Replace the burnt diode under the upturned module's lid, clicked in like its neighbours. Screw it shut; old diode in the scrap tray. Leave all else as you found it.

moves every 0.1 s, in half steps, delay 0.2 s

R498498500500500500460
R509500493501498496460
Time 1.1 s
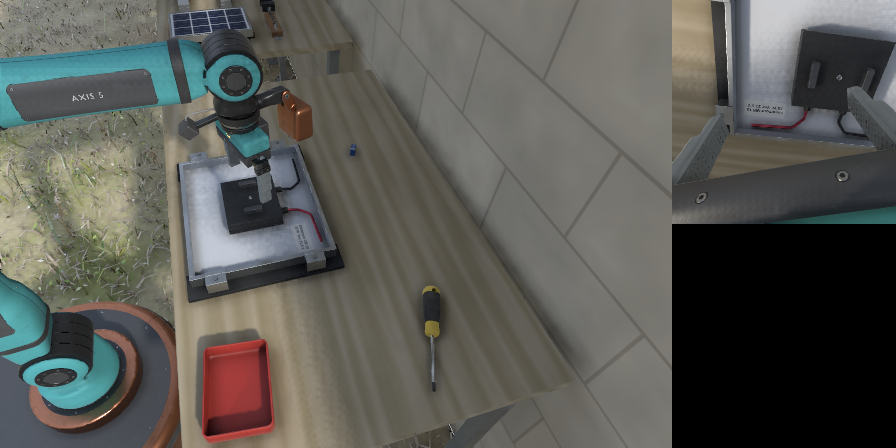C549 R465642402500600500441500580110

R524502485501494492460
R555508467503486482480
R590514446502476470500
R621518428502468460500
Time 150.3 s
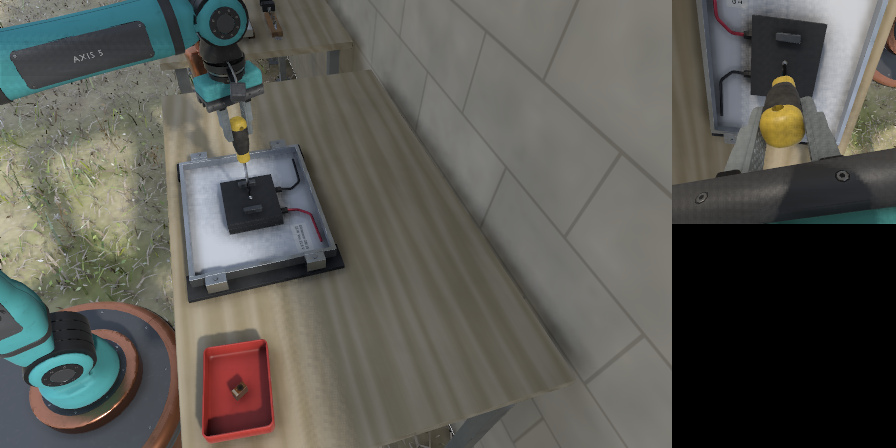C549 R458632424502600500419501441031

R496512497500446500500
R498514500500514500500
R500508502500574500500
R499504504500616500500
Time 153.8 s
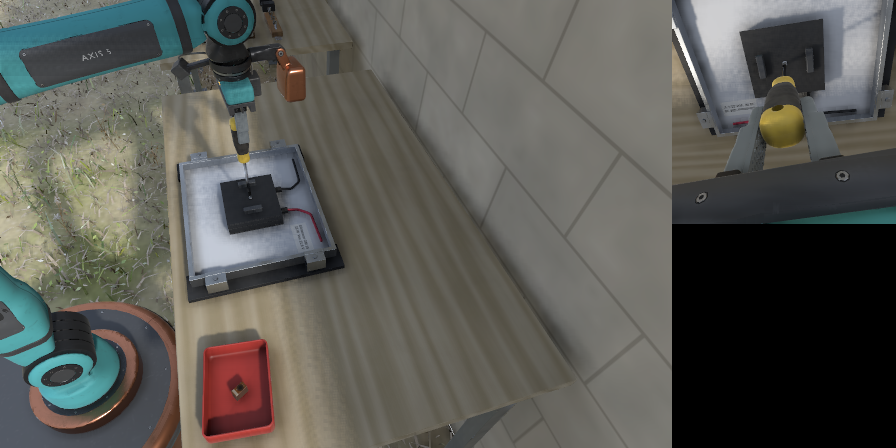C549 R459631424499600498463501593031

R507466491500498500500
R519460480498494500500
R545468456494484501500
R572484432490476503500
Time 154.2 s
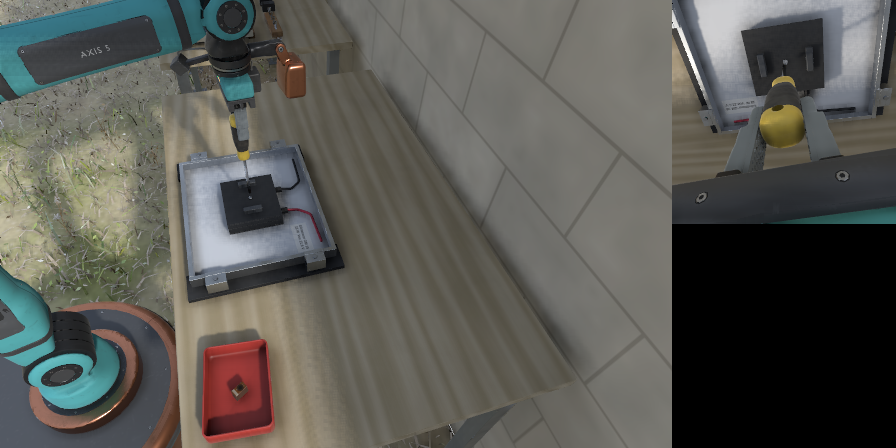C549 R460629424499600498463501593031

R598502407485468504500
R612512395483464506500
R617514387481460505500
R620516384481460505500
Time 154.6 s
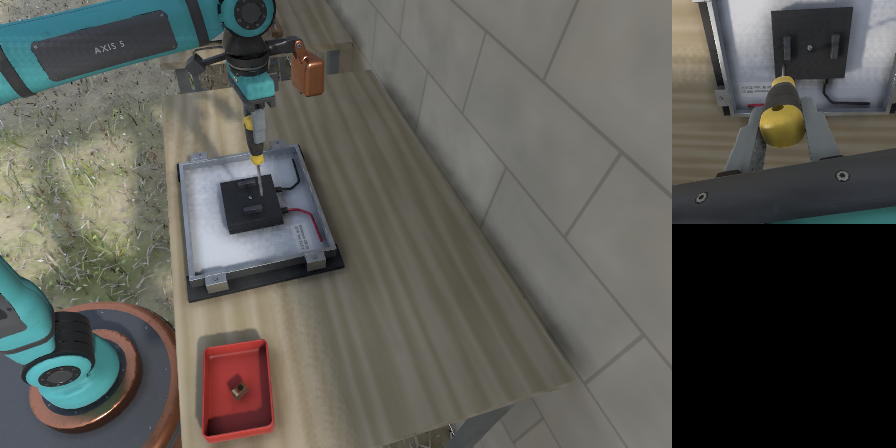C549 R470626414498600494452505588031

R622512384481460507500
R622508384480460509500
R624502384480460509500
R622498384480460511500
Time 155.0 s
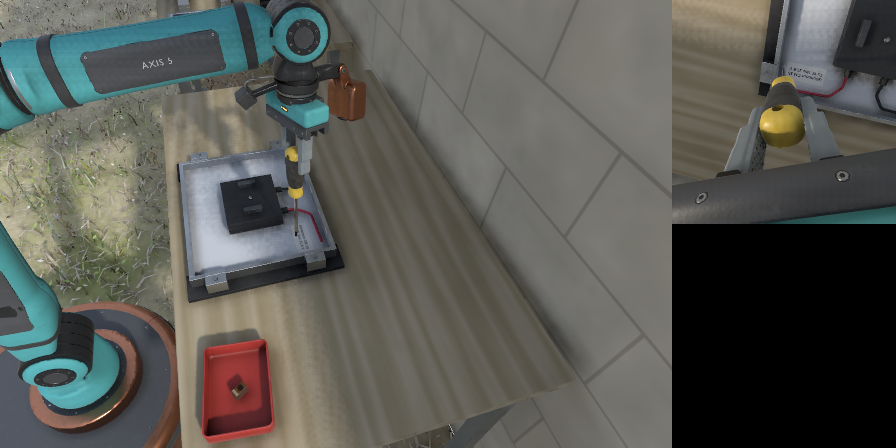C549 R491628395497598483433511573031

R622498384480460511500
R619504386480460513500
R619516388482460516500
R616530391482462516500
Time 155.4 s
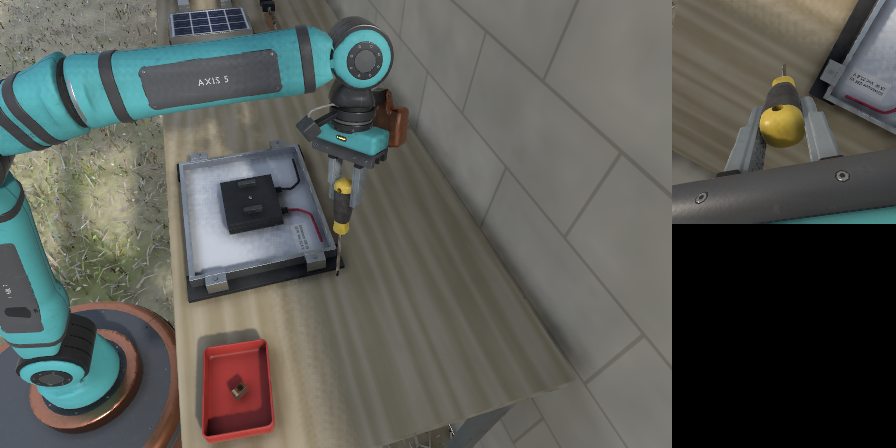C549 R509629378496596473419513557031

R614544393482462516500
R612554395481462518500
R605562402483464518500
R595568415484470516500
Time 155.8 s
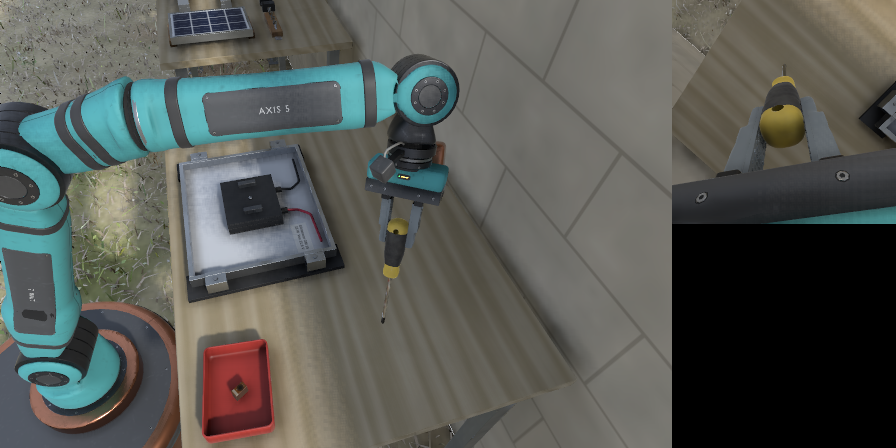C549 R532633357495592461406509534031

R570576449488478510500
R544580488491486507500
R524580530495492503500
R514580561
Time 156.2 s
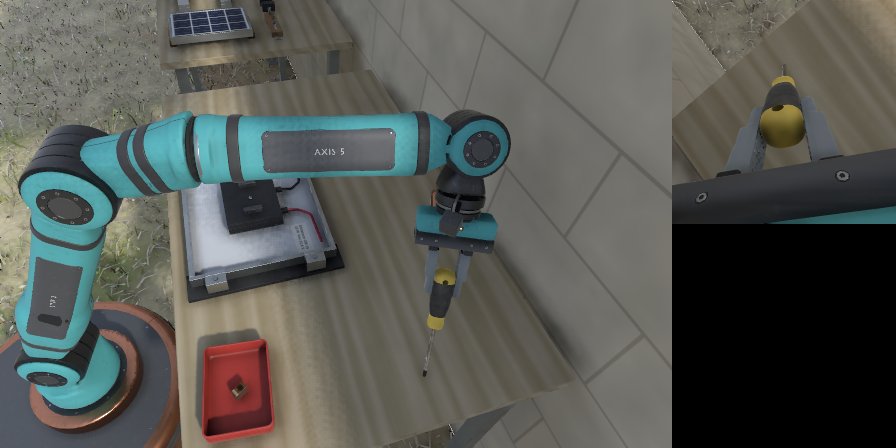C549 R549645342494588453401501516031

R510584572
R508594572
R505594565
R504596557
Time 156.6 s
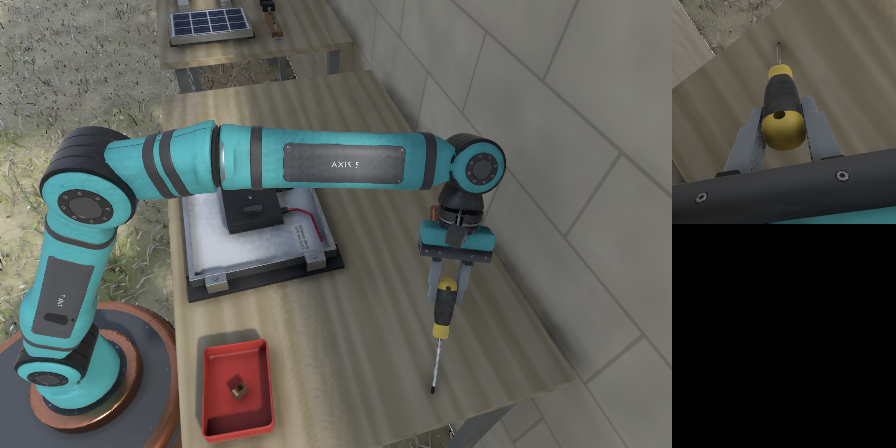C549 R552657348494586449401500512032

R502592543
R500582530
R499560520
R498540514
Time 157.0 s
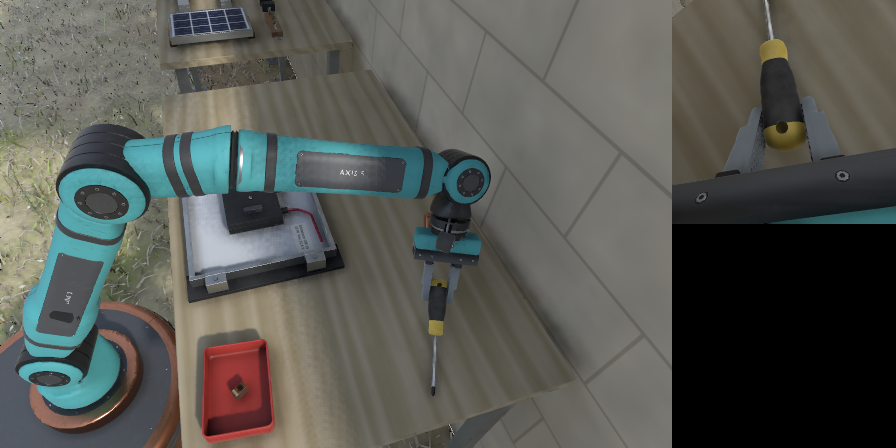C549 R554673358494586450401500512032

R499520508504500499500
R497510504504500499524
hold
hold
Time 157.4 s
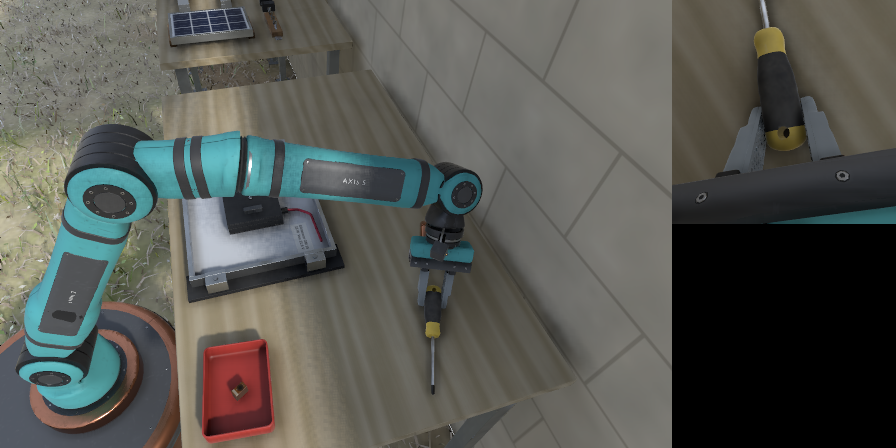C549 R554684362494586449401500512032

hold
hold
hold
hold
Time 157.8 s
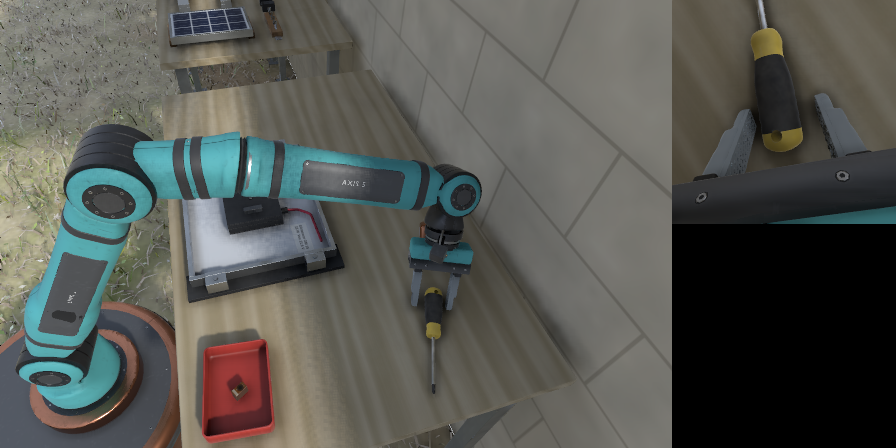C549 R554685362494587451401500512056

hold
R498496502
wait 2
R498484502
R496470501
R494446501505500497500
R488430502509498491500
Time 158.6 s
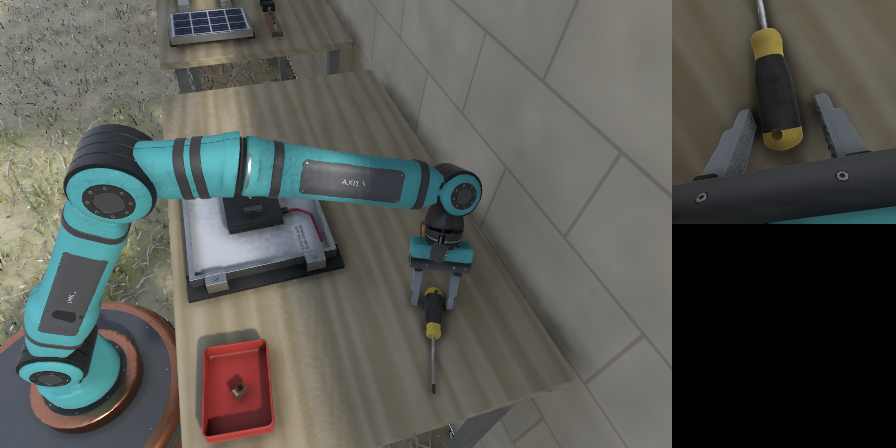C549 R554684362494587451401500512056

R475422503523496481500
R465422507534494471540
R454426510544492462540
R450428511548490458540
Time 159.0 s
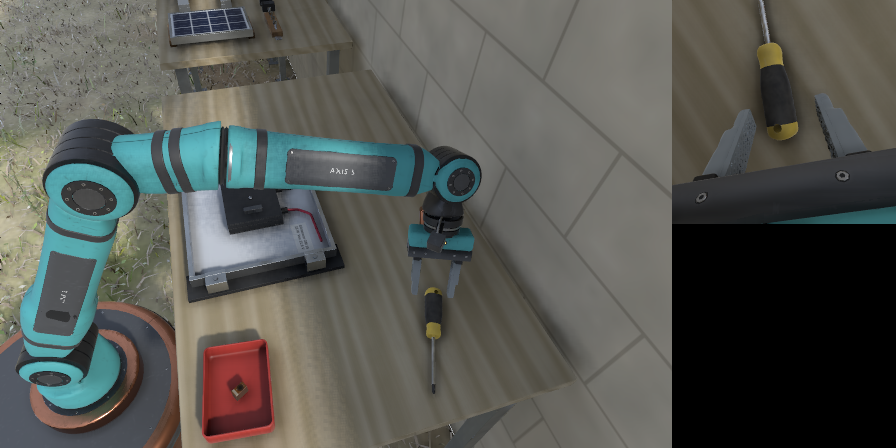C549 R552673363501591458401506511059

R450428511551490457500
R452432511548490458500
R460444510539494467500
R471458508528496476500
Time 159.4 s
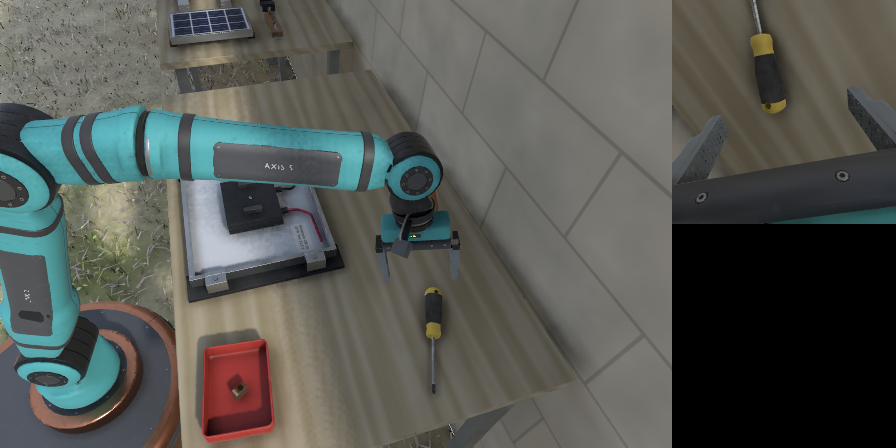C549 R544661364524596485404526510110

R485476506516498486500
R492488501507498493500
hold
hold
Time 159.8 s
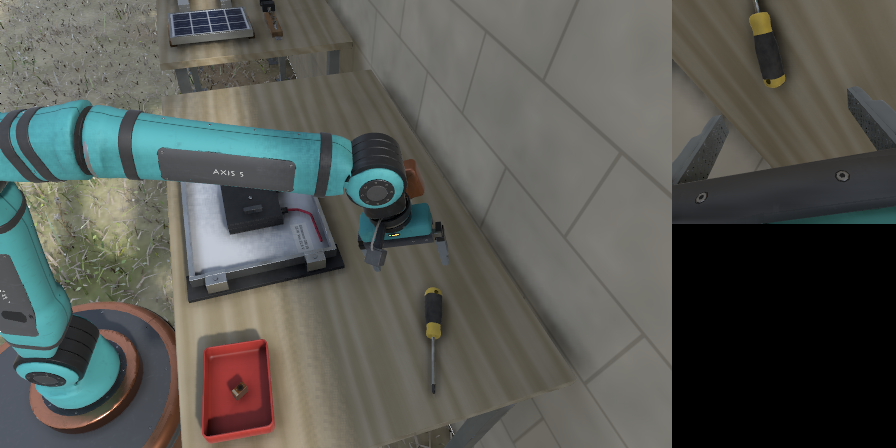C549 R540655366537593500408537513110

hold
hold
hold
hold
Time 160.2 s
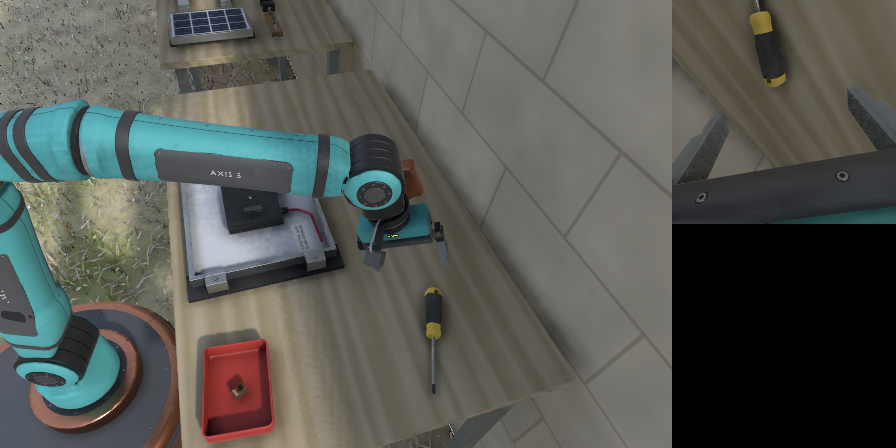C549 R540655365538593501408538512110

hold
hold
hold
hold
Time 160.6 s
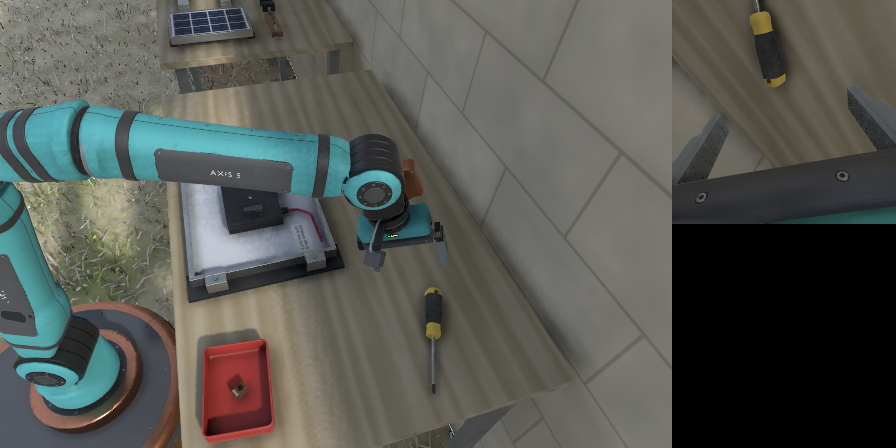C549 R540655365538593501408537512110

done
